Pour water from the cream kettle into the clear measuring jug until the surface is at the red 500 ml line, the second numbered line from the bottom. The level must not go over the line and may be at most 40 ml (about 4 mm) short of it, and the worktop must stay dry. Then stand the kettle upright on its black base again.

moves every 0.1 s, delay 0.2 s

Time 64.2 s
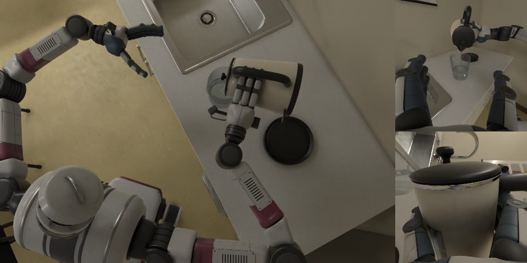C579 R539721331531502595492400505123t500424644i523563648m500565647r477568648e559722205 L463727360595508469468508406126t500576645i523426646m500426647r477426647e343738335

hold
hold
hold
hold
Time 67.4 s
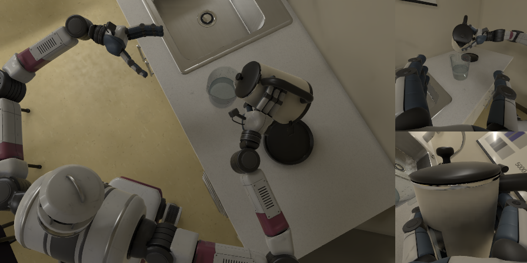C579 R550727328529505596547412491123t500425644i523563648m500565647r477569648e559732197 L463727360595508469468508406126t500576645i523426646m500426647r477426647e343739335

R499498500500500498500
hold
hold
hold
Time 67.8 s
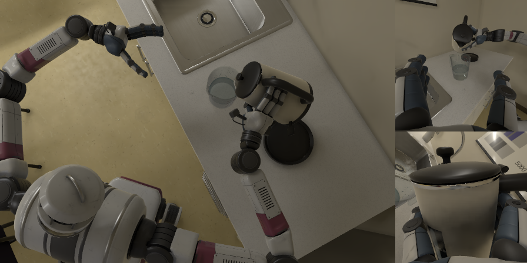C579 R551727328529505596548413490123t500425644i523563648m500565647r477569648e559732197 L463727360595508469468508406126t500576645i523426646m500426647r477426647e343739335

hold
hold
hold
hold
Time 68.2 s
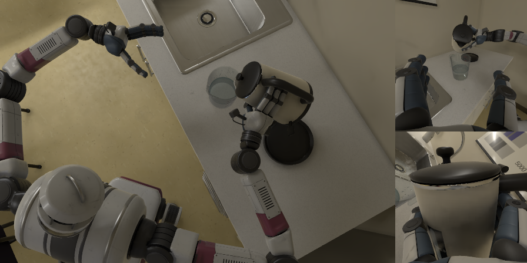C579 R551727328529505596548413490123t500425644i523563648m500565647r477569648e559732197 L463727360595508469468508406126t500576645i523426646m500426647r477426647e343739335

hold
hold
hold
hold
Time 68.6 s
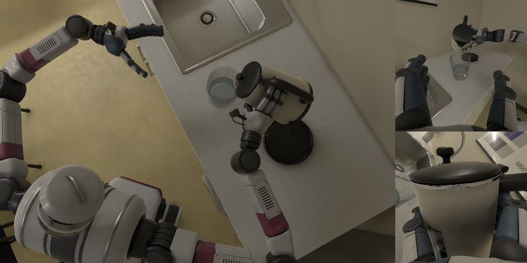C579 R551727328529505596548413490123t500425644i523563648m500565647r477569648e558732197 L463727360595508469468508406126t500576645i523426646m500426647r477426647e343739335

hold
hold
hold
hold
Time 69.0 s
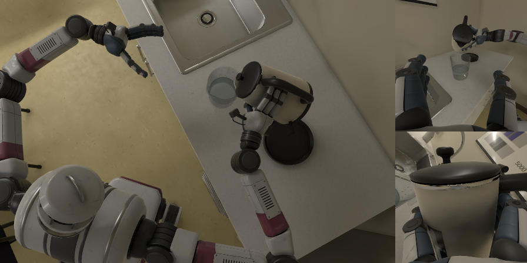C579 R551727328529505596548413490123t500425644i523563648m500565647r477569648e558732197 L463727360595508469468508406126t500576645i523426646m500426647r477426647e343739335

hold
hold
hold
hold
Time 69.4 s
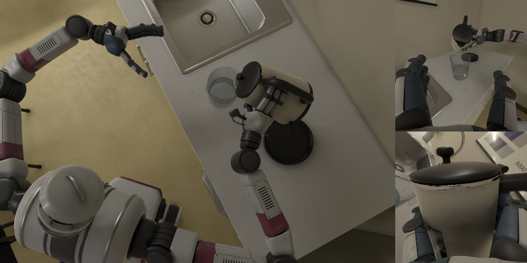C579 R551727328529505596548413490123t500425644i523563648m500565647r477569648e558732197 L463727360595508469468508406126t500576645i523426646m500426647r477426647e343739335

hold
hold
hold
hold
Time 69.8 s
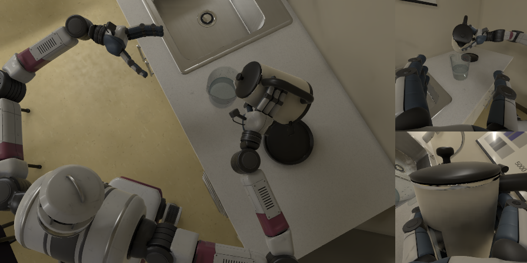C579 R551727328529505596548413490123t500425644i523563648m500565647r477569648e559732197 L463727360595508469468508406126t500576645i523426646m500426647r477426647e343739335

hold
hold
hold
R500498499500500500500
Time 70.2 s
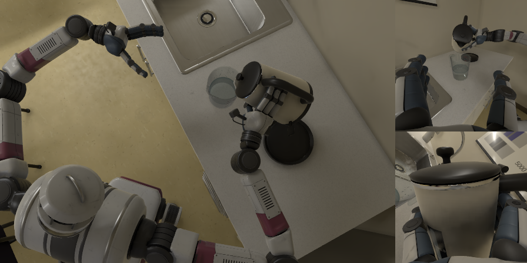C579 R551727328529505596548413490123t500425644i523563648m500565647r477569648e559732197 L463727360595508469468508406126t500576645i523426646m500426647r477426647e343739335

R501498499501500502500
R504498498501501504500
R505499498502501506500
R507500497503501509500
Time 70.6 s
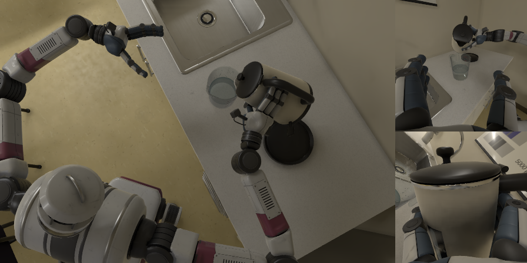C579 R551727328529505596551415489123t500425644i523563648m500565647r477569648e558732196 L463727360595508469468508406126t500576645i523426646m500426647r477426647e343739335

R508501497503500511500t500536506i500483501m500482502r500486503
R509501497503500512500
R510500496503500512500
R511501494504501512500
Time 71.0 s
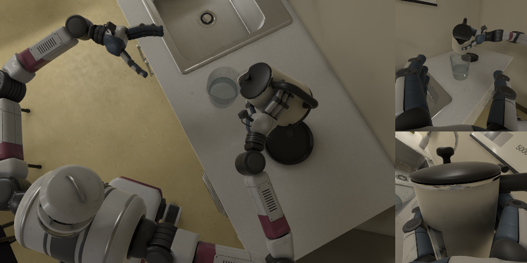C579 R555728327529506596565425485123t500425644i523564647m500566647r477569648e558734195 L463727360595508469468508406126t500576645i523426646m500426647r477426647e343739335

R513501491504501512500
R515502490504501512500
R516501489504502512500e497507488
R516501488504502512500t500534507i500481503m500480503r500484504e496507488
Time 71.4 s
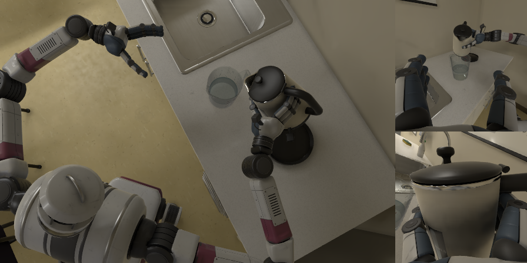C579 R561729323528506596580444480122t500426644i523564647m500566647r477569648e557738190 L463727360595508469468508406126t500576645i523426646m500426647r477426647e343739335

R516501487504502512500
R516503486504502512500
R517502484504503511500
R518502479504504511500
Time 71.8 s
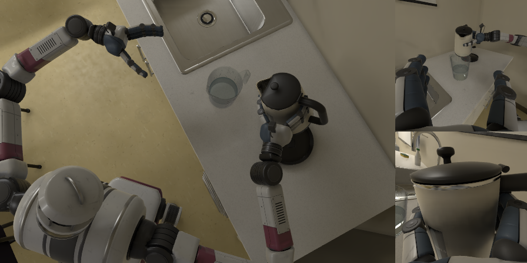C579 R567731319530505595588460475123t500426644i523564647m500566647r477569648e556741186 L463727360595508469468508406126t500576645i523426646m500426647r477426647e343738335

R518502475504504512500
R518504472504505512500
R517504470504506510500
R515506471504506509500
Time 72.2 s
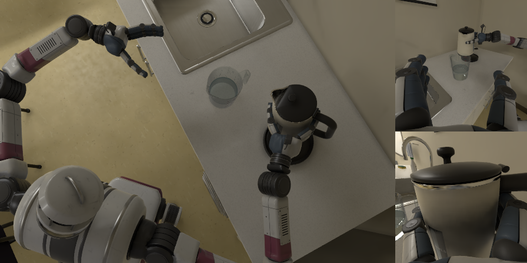C579 R577733308535505594593482467123t500426644i523564647m500566647r477569648e551749176 L463727360595508469468508406126t500576645i523426646m500426647r477426647e343738335

R513507474503505507500
R509509481502504505500
R506509487501503503500
R503509493
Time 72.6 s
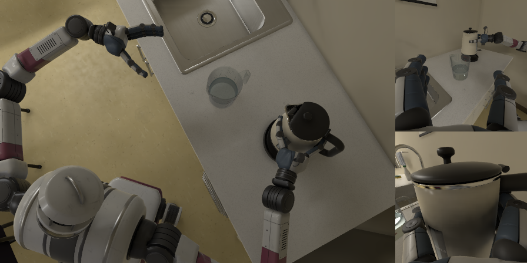C579 R582737298541505591591494460122t500426644i523564647m500566647r477570648e546755170 L463727360595508469468508406126t500576645i523426646m500426647r477426647e343738335

R501508497500500501500 L499499500
hold
R499499500
hold
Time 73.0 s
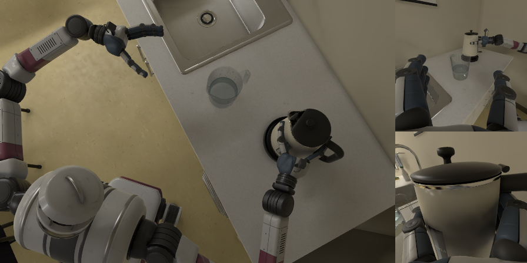C579 R584741295542506591591498458122t500426644i523564647m500566647r477570648e543759167 L463727360595509469468508406126t500576645i523426646m500426647r477426647e343738335

hold
hold
hold
hold
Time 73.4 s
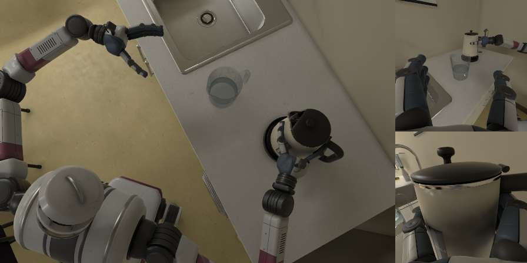C579 R584741295542506591591498458122t500426644i523564647m500566647r477570648e543759167 L463727360595508469468508406126t500576645i523426646m500426647r477426647e343738335

hold
Rt500533506i500480502r500483504
hold
hold
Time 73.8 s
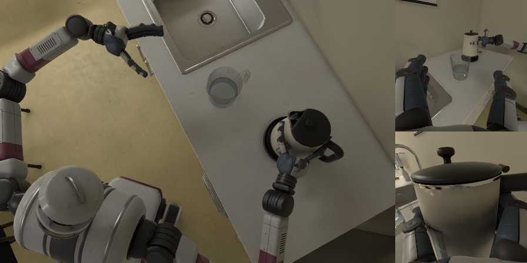C579 R584741295542506591591498458122t500426644i523564647m500566647r477570648e543759167 L463727360595508469468508406126t500576645i523426646m500426647r477426647e343738335

hold
hold
hold
hold
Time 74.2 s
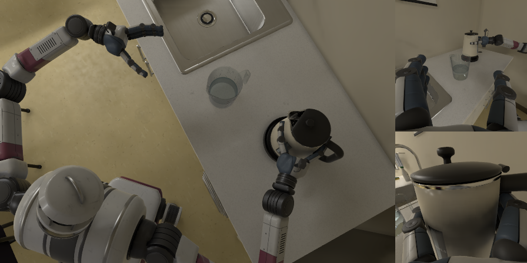C579 R584741295542506591591498458122t500427644i523564647m500566647r477570648e543759167 L463727360595508469468508406126t500576645i523426646m500426647r477426647e343738335

hold
hold
hold
hold
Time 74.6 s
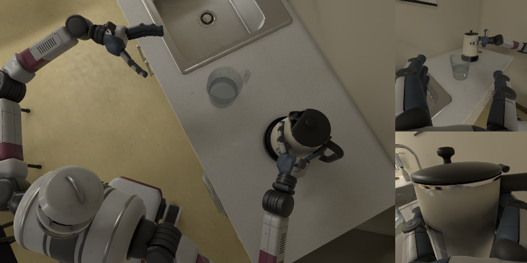C579 R584741295542506591591498458122t500427644i523564647m500566647r477570648e543759167 L463727360595508469468508406126t500576645i523426646m500426647r477426647e343738335

hold
hold
hold
R498499500500500500500
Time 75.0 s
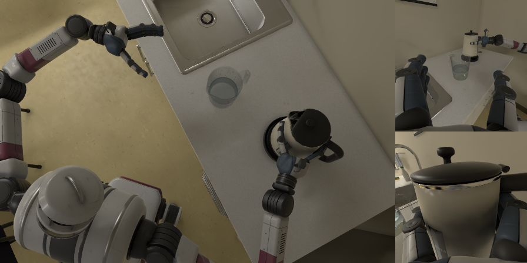C579 R584741295542506591591498458122t500427644i523564647m500566647r477570648e543759167 L463727360595508469468508406126t500576645i523426646m500426647r477426647e343738335

R498500500t500532506r500482504
R497502500501500499500
R496504501
R497505501
